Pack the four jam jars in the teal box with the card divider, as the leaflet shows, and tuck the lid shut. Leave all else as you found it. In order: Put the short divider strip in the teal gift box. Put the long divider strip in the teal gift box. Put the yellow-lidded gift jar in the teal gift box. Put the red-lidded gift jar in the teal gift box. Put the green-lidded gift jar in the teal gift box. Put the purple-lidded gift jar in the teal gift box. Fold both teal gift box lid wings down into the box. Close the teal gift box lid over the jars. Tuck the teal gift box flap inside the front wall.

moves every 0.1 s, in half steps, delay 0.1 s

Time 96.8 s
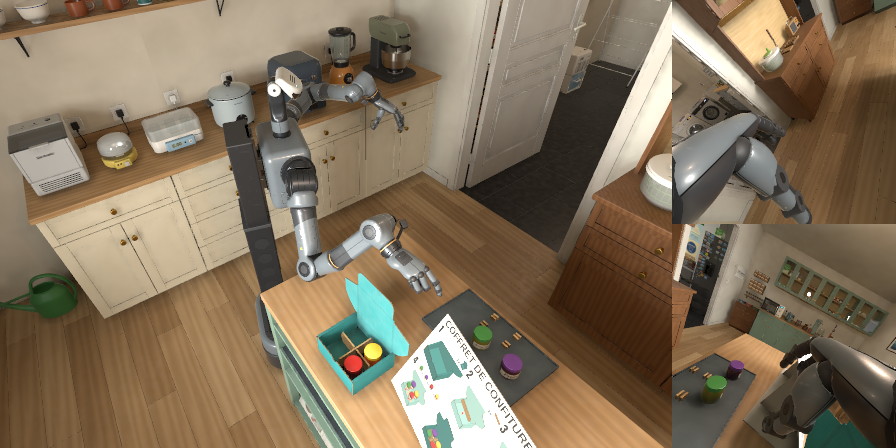C541 R555729435536591479545463419048t517503623i528590625m506543574r487540566e469759492 L546714652500600500400500507096t517513621i529394624m506393625r482393621e459699712

R586564488522510516500
R587562483520508519500
R588560479519506519500
R588558475519506519500e577448485
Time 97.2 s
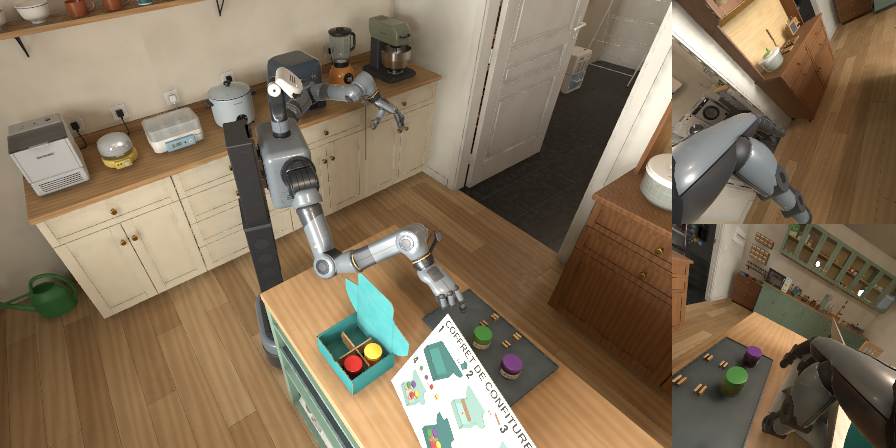C541 R574743432522597492543483411048t517503623i528590625m506543574r487540566e486752490 L546714652500600500400500507096t517513621i529394624m506393625r482393621e459699712

R588556473516504518500
R585556470515502514500
R577552470509502510500
R563544474506502506500
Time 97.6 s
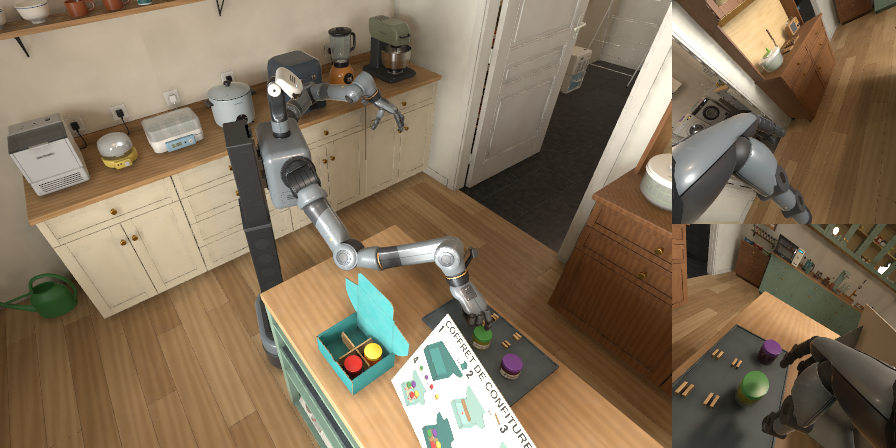C541 R592756426510599503542498409048t517503623i528590625m506543574r487540566e503739489 L546714652500600500400500507096t517513621i529394624m506393625r482393621e459699712

R535524485
R511506495
hold
hold
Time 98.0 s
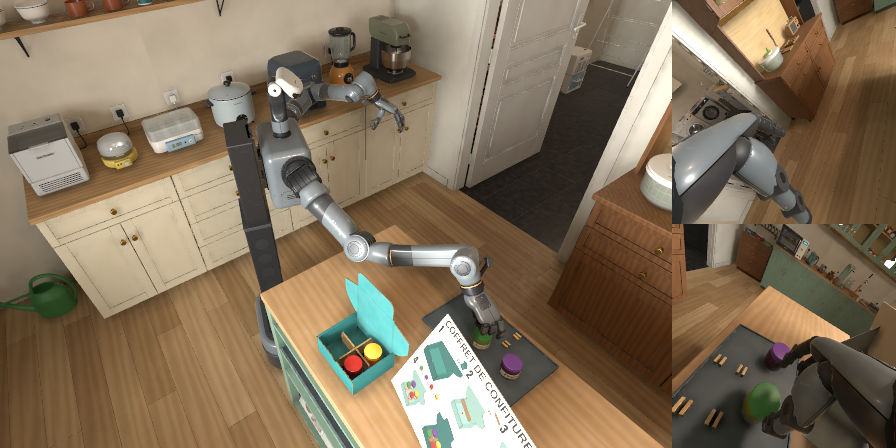C541 R596759424509599504541500409048t517503623i528590625m506543574r487540566e507735490 L546714652500600500400500507096t517513621i529394624m506393625r482393621e459699712

hold
hold
R499526504
R498552507t500503500i500498500
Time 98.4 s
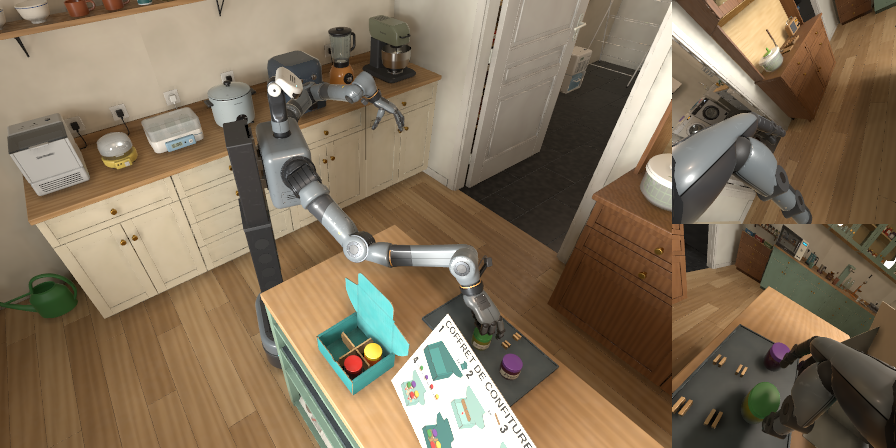C541 R596761425509599504541500409048t517503623i528590625m506543574r487540566e507736490 L546714652500600500400500507096t517513621i529394624m506393625r482393621e459699712

R497556505t500505500i499496500
R499546503i499496500
R501526502t500504500i499496500
Rt500504500i499496500
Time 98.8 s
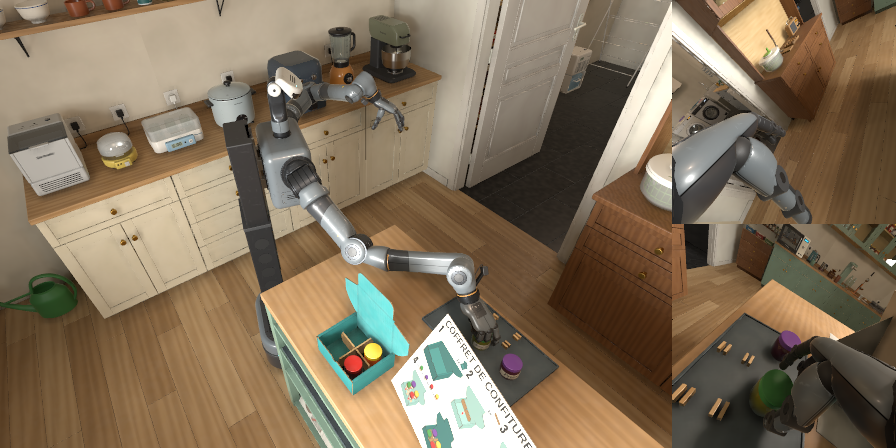C541 R596771425509599504541500409041t517507623i527586625m506543574r487540566e505740492 L546714652500600500400500507096t517513621i529394624m506393625r482393621e459699712

Ri499496500
Rt500503500i499495500
Rt500503500i499495500
Rt500503500i499495500
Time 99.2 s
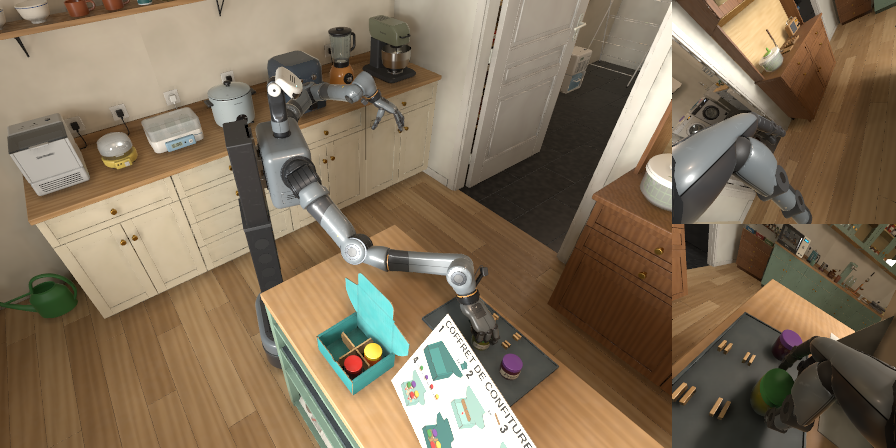C541 R596771425509599504541500409034t517511623i527580625m506543574r487540566e505740492 L546714652500600500400500507096t517513621i529394624m506393625r482393621e459699712

R500500500t500503500i500500499
Rt500499500i500501500
Rt500507500i499491499m500500499r500500499
Rt501516498i498481497m500500497r500500497
Rt502523496i498476494
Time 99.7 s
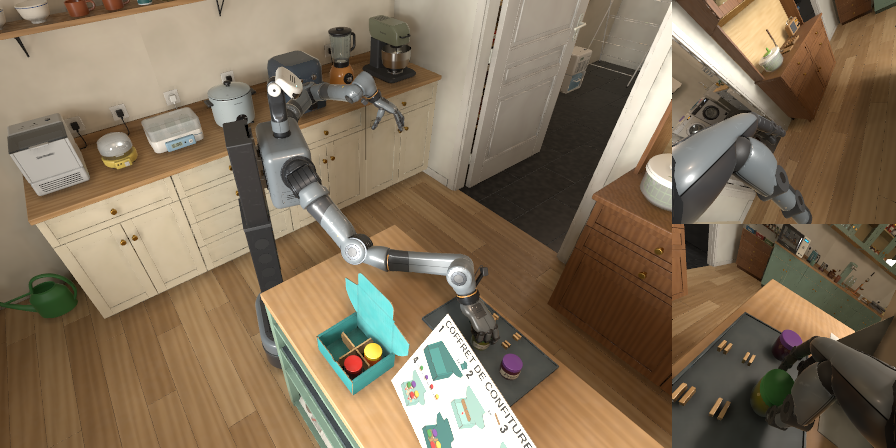C541 R596771425509599504541500409031t516513624i526578625m506544573r487540565e505740492 L546714652500600500400500507096t517513621i529394624m506393625r482393621e459699712

Ri498478495m500500497r500500497
R498496501t503524495i498476494m500500497r500500497
R491476505497498499500t504524496m500500497r500500497
R481456514497492497500m500500497r500500497
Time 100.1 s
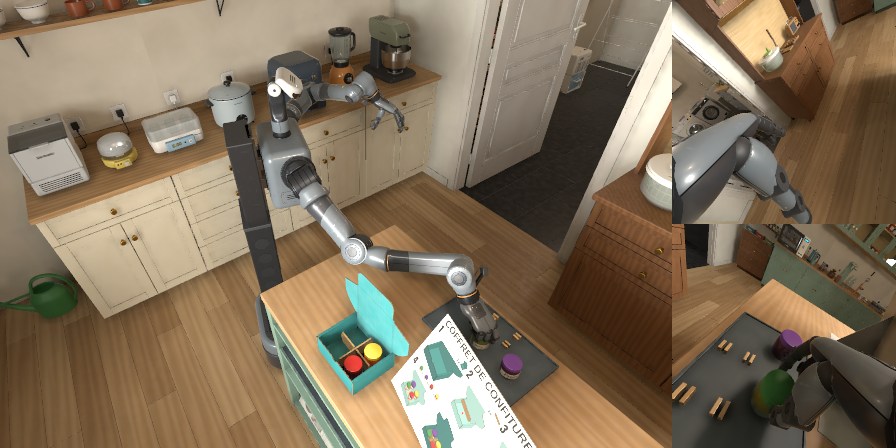C541 R596769426510599504542499409030t514514623i526577625m506544569r487540561e504740491 L546714652500600500400500507096t517513621i529394624m506393625r482393621e459699712

R451456532492480496500e440550496
R421466548487472493500m500500497r500501497e406574502
R403468551487470491500e389572505
R402464549487472491500e391554507
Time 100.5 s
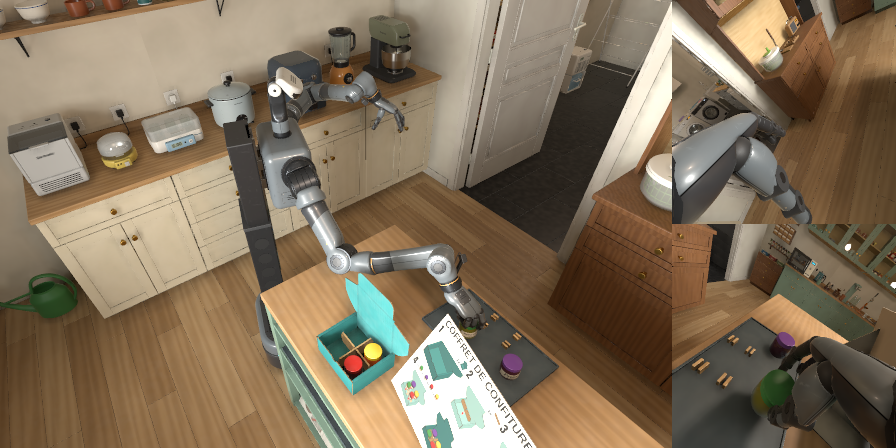C541 R581761434514599497557489419030t515514623i526577625m506544566r487541558e486753491 L546714652500600500400500507096t517513621i529394624m506393625r482393621e459699712

R402462549487474493500t506524495m500501498r500501499e398542509
R405458546490476495500e407532510
R411452542492476494500e417520509
R411446538494476495500
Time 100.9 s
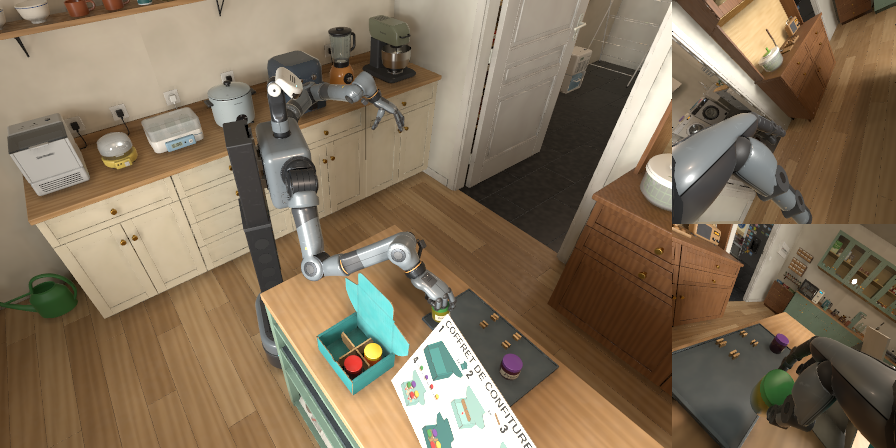C541 R561752444521597491570479432030t516514623i526577625m506545564r487542557e465761493 L546714652500600500400500507096t517513621i529394624m506393625r482393621e459699712

R411438532494474495500
R415430524495472497500
R423422514495472497500
R428416505497474497500
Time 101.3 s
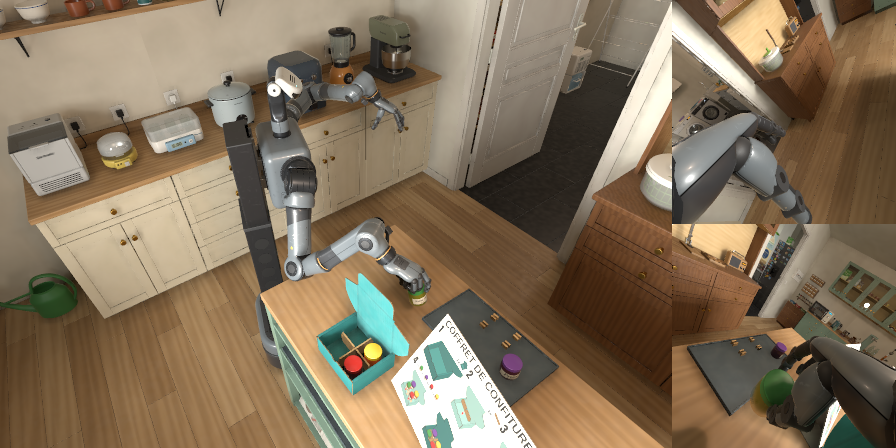C541 R543737450525596491582474448030t516514623i526577625m506545564r487542557e453760493 L546714652500600500400500507096t517513621i529394624m506393625r482393621e459699712

R434410495499480498500
R441406487501484497500
R448402474505488496500
R455404464508492498500e504440440
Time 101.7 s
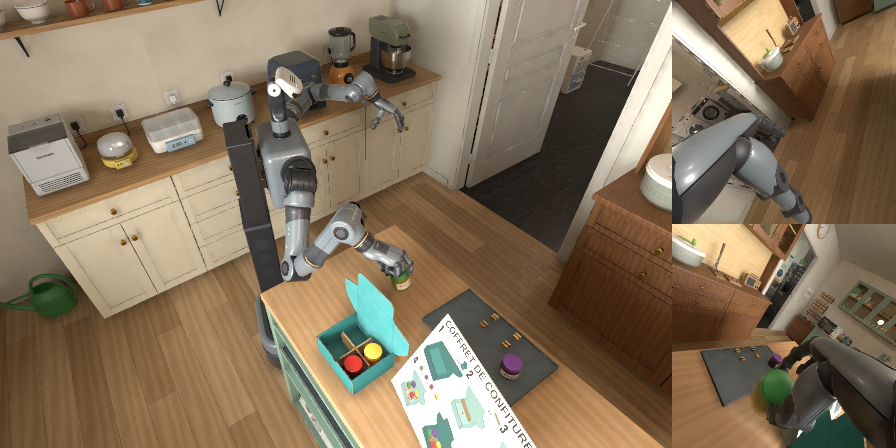C541 R530717448528596494587472459030t516514623i526577625m506545564r487542557e454753485 L546714652500600500400500507096t517513621i529394624m506393625r482393621e459699712

R460406452508494498500e473420433
R461410441508496498500e458410440
R462418432508498498500e473416452
R462428424510502497500e476420462
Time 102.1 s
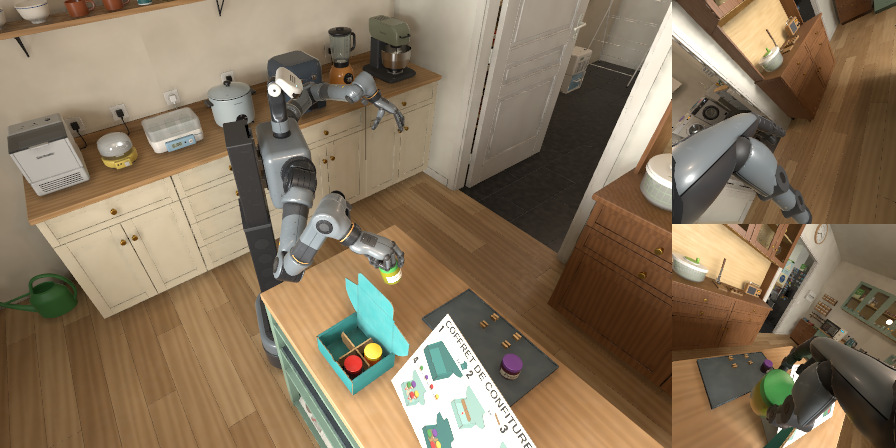C541 R522698436529596501588473461030t516514623i526577625m506545564r487542557e448735472 L546714652500600500400500507096t517513621i529394624m506393625r482393621e459699712

R456454417512512498500e477434474
R446480412513520502500
R436516423511516507500
R431548440507510510500e452494508
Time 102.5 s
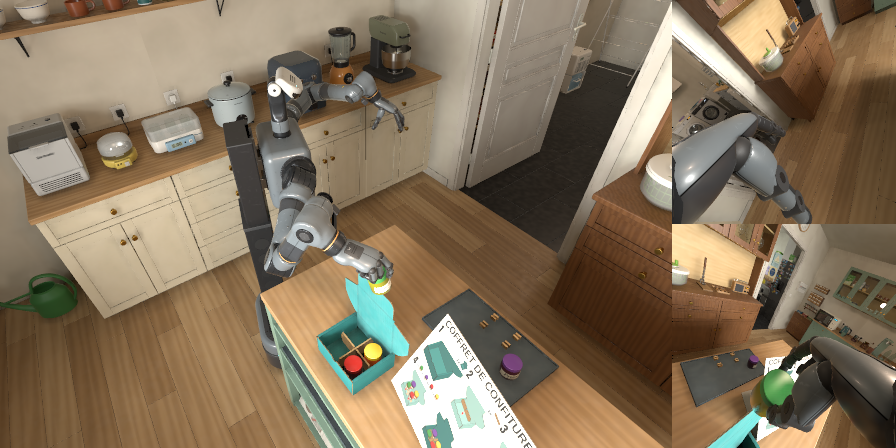C541 R511693418528596508584479450030t516514623i526577625m506545564r487542557e444725468 L546714652500600500400500507096t517513621i529394624m506393625r482393621e459699712

R433570460504504511500e441510518
R435582478502500514500e453526525
R442588495500496515500e463538530
R449594503500494515500
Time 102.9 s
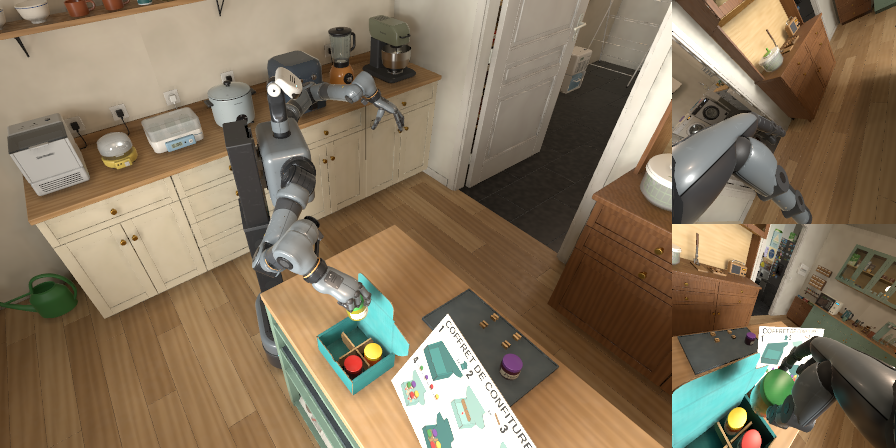C541 R496711412519598509585489449030t516514623i526577625m506545564r487542557e433730473 L546714652500600500400500507096t517513621i529394624m506393625r482393621e459699712

R455596510500492513500
R459598517500492513500
R468598525499492511500
R475598529499492509500
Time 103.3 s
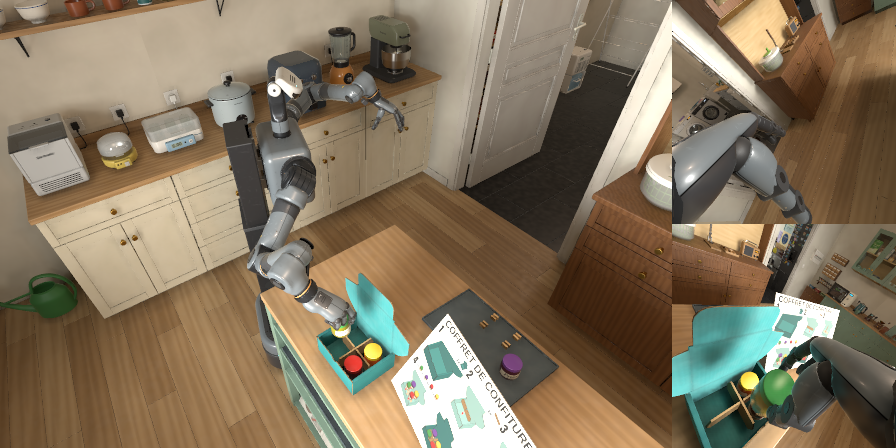C541 R487733415509599510589496454030t516514623i526577625m506545564r487542557e427740482 L546714652500600501400500507096t517513621i529394624m506393625r482393621e459699712

R485592532500494506500
R492580530500496506500
R498546520
R500514506
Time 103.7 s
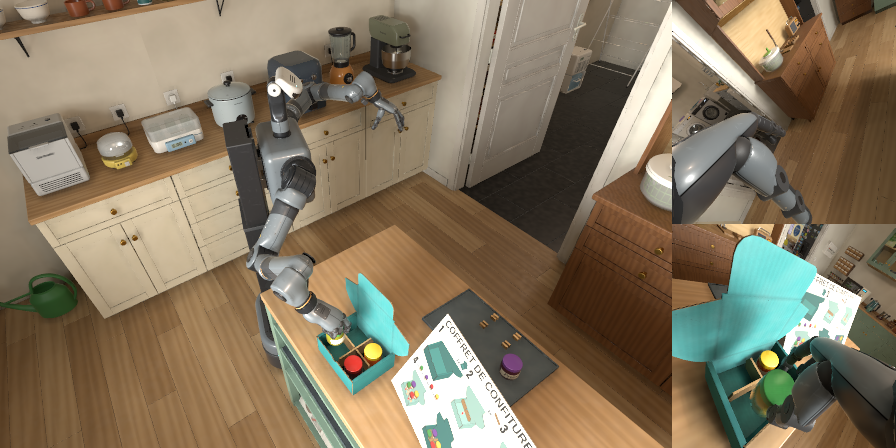C541 R485749421504599509590500457030t516514623i526577625m506545564r487542557e424748492 L546714652500600501400500507096t517513621i529394624m506393625r482393621e459699712

hold
hold
hold
hold
R498496501
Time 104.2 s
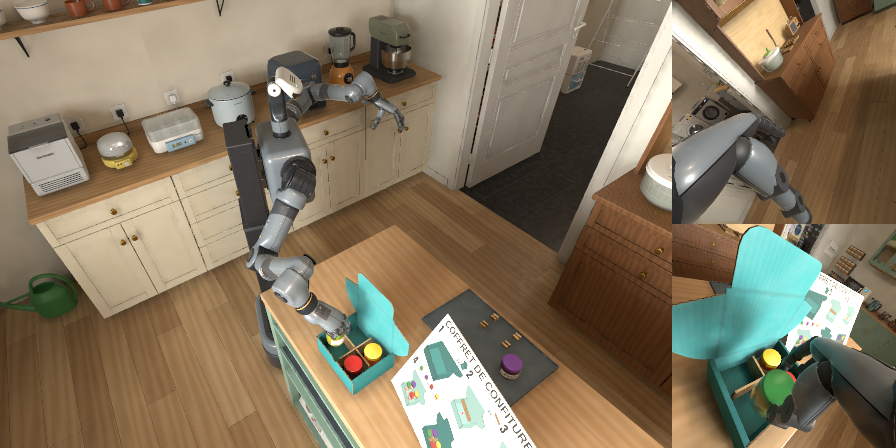C541 R485749421504599509590500457030t516514623i526577625m506545564r487542557e424748492 L546714652500600500400500507096t517513621i529394624m506393625r482393621e459699712

hold
hold
hold
R502520506496500499500
R505544509494500500500
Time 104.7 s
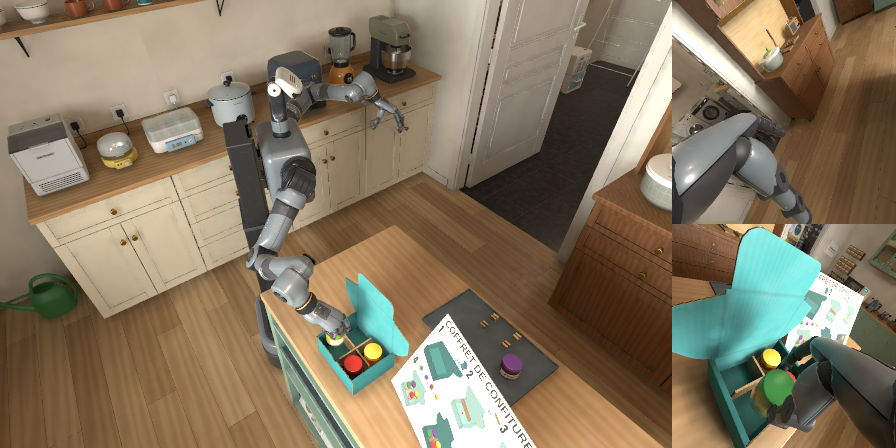C541 R484749421504600509590500457030t516514623i526577625m506545564r487542557e424749493 L546714652500600500400500507096t517513621i529394624m506393625r482393621e459699712

R504558505
R503562501
R500562500
R500554500
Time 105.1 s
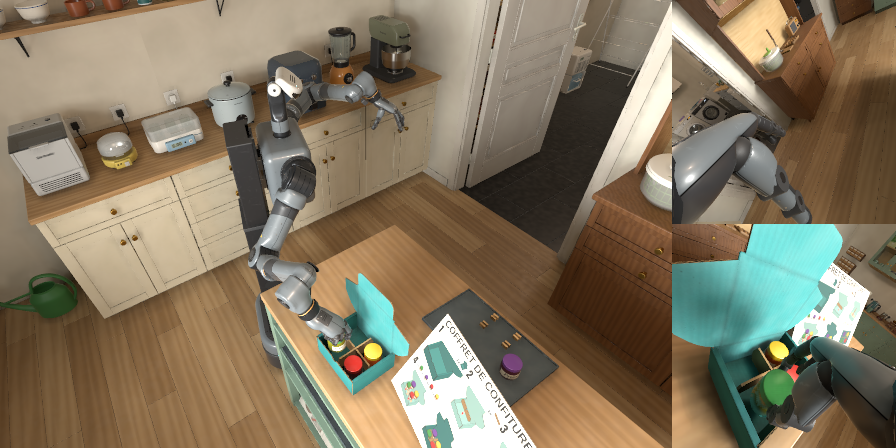C541 R485763421504600507590499457030t516514623i526577625m506545564r487542557e424754499 L546714652500600500400500507096t517513621i529394624m506393625r482393621e459699712

R500538500
R501524502
R501512502
Rt502518497i498482496
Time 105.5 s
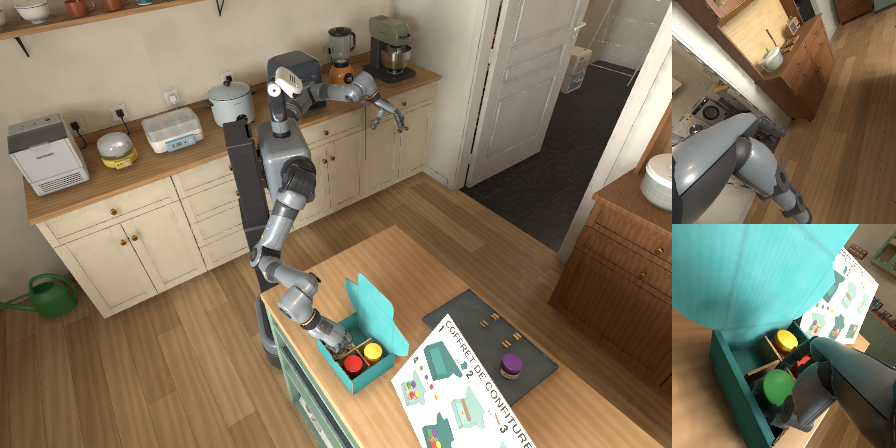C541 R485771421504600507590499457030t516514623i526577625m506545564r487542557e424755501 L546714652500600500400500507096t517513621i529394624m506393625r482393621e459699712

Rt501506499i500494499
Rt500499500i500501500
R500498500t501499500i500501500
Rt500499500i500501500
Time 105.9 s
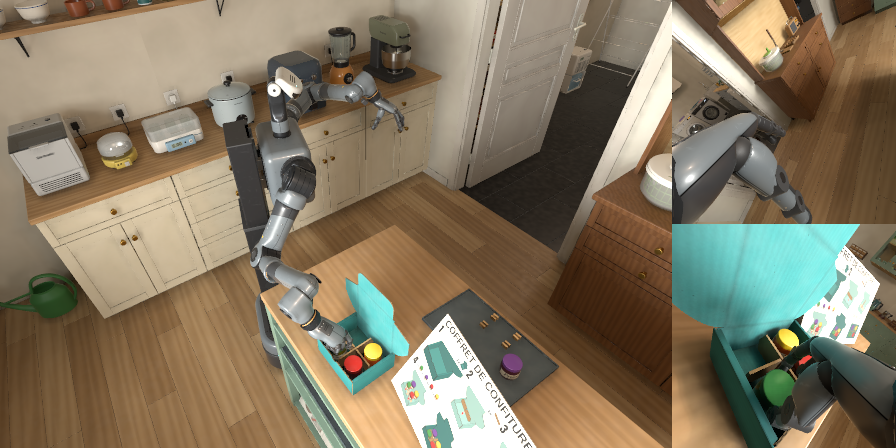C541 R485771421504600507590499457033t516512623i526579625m506545564r487542557e424755501 L546714652500600500400500507096t517513621i529394624m506393625r482393621e459699712

Rt500498500i500502500
Rt500497500i500504500
hold
Ri500501500m500499504r500499504
Rt501499500
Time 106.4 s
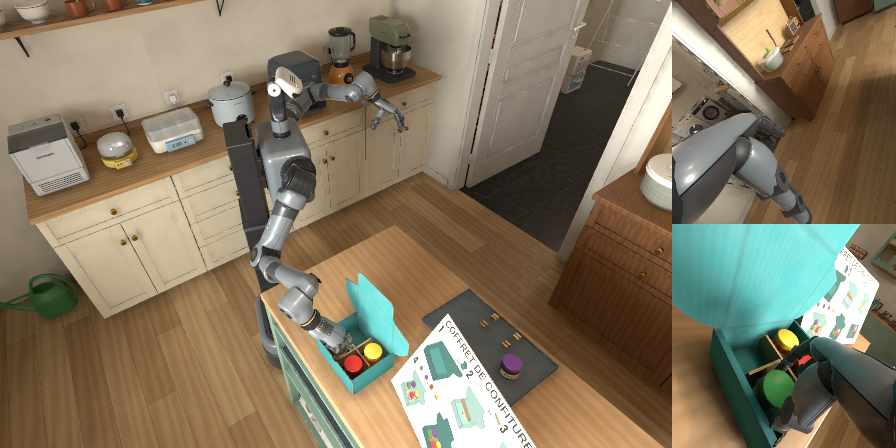C541 R485771421504600506590499457038t516510623i527583625m506545564r487542557e424755501 L546714652500600500400500507096t517513621i529394624m506393625r482393621e459699712

Rt501499500
hold
Rt501498500
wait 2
R498474501
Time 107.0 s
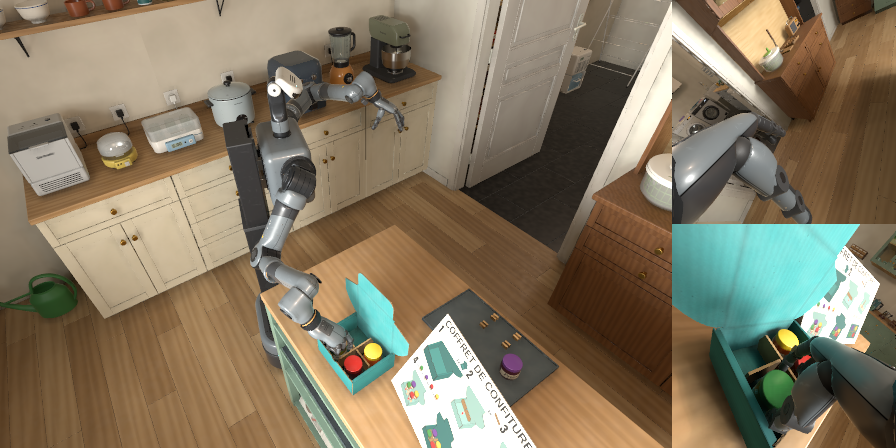C541 R485771421504600507590499457037t517509623i527582625m506544568r487541561e424755501 L546714652500600500400500507096t517513621i529394624m506393625r482393621e459699712

R498446501
R499424498499504498500m500500502r500500501
R499416496501510496500t500501500m500500504r500499503
R501408489500522494500m500500505r500499504
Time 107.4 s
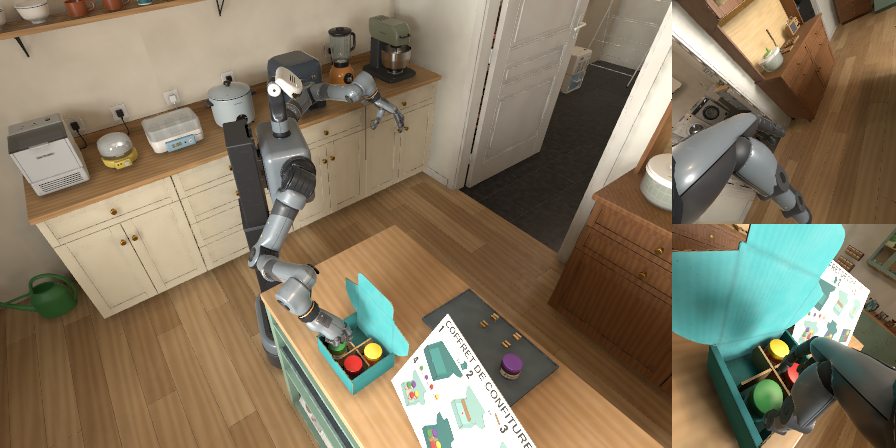C541 R485756421506600506589497454038t517508623i527582625m506544570r487541562e423751496 L546714652500600500400500507096t517513621i529394624m506393625r482393621e459699712

R503410482502530493500t500502500m500500504r500499504
R506406477503534491500m500500503e516480464
R507404475503534491500r500500502
R504404472503534489500
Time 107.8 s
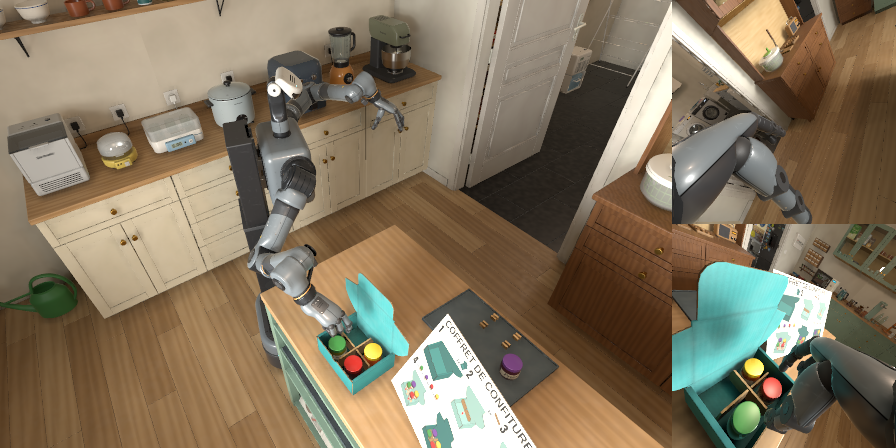C541 R487735417514599506575493434037t517510623i527582625m506543574r487540566e426747488 L546714652500600500400500507096t517513621i529394624m506393625r482393621e459699712

R499408471503534489500
R497416471503534489500
R498422473504534486500
R498422473504534486500
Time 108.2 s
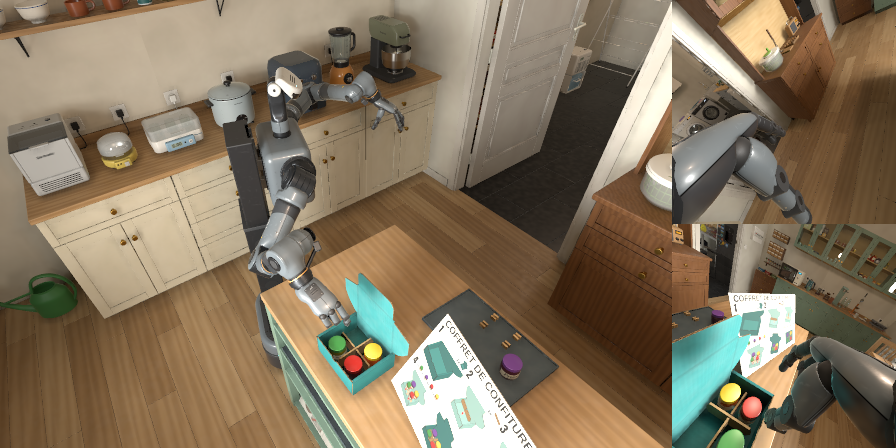C541 R487716411525597504555489417037t517510623i527582625m506543574r487540567e429739481 L546714652500600500400500507096t517513621i529394624m506393625r482393621e459699712

R497418471504534486500
R497412470504534486500
R498416473505532488500
R499448484502520493500
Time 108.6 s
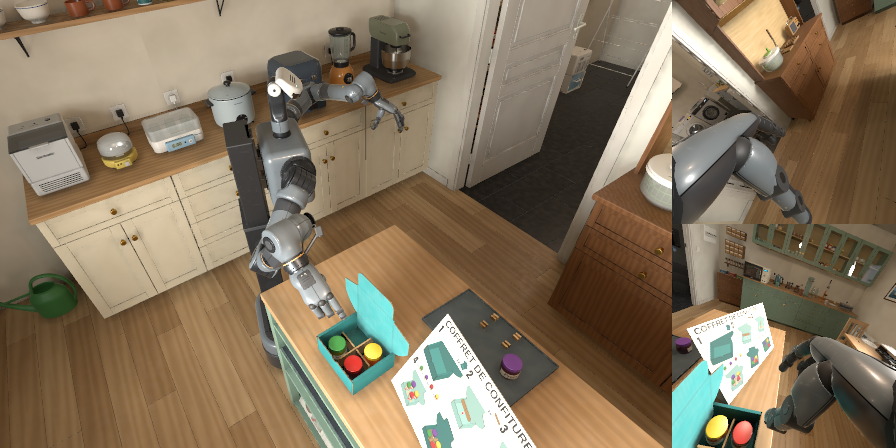C541 R487698405536593500531488406037t517510623i527582625m506543574r487540567e433729473 L546714652500600500400500507096t517513621i529394624m506393625r482393621e459699712

hold
hold
R500502500
hold
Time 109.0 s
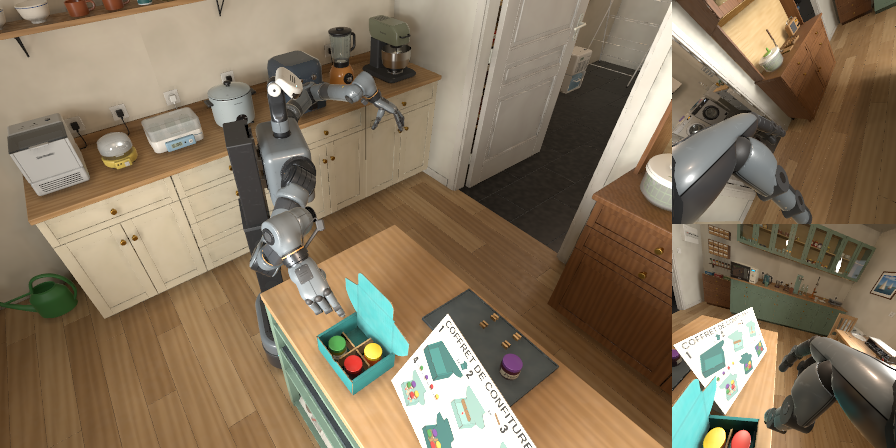C541 R487696404537593499528487405037t517510623i527582625m506543574r487540567e433728472 L546714652500600500400500507096t517513621i529394624m506393625r482393621e459699712

hold
B504500502
B514500510
B528500520
B542501525
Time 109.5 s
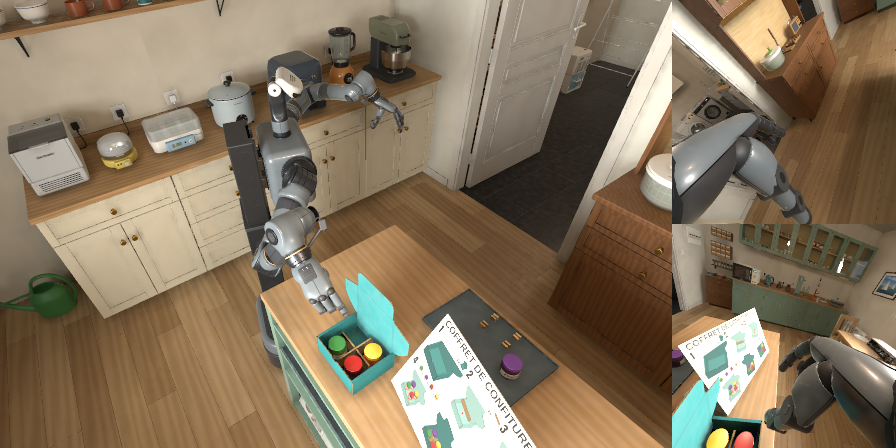C541 R495696406537593500531488406037t517510623i527582625m506543574r487540567e444728475 L546713656501600501400501504096t517513621i529394624m506393625r482393621e459699715

R517498507 B552501528
L508506506 B558501533
B557501535
B553500534
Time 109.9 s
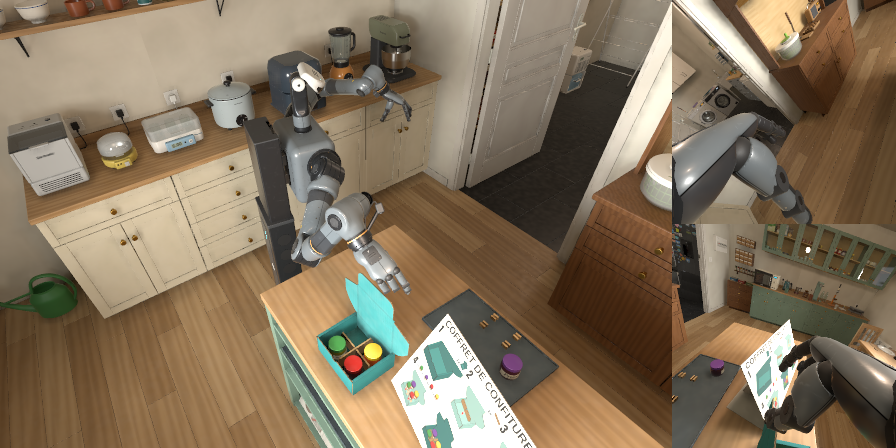C541 R539696424536593504541488410037t517510623i527582625m506543574r487540567e479728485 L561715677500600500400500493096t517513621i529394624m506393625r482393621e467699726

B545500529
B534499522
B519499513
R490500495 L494496494
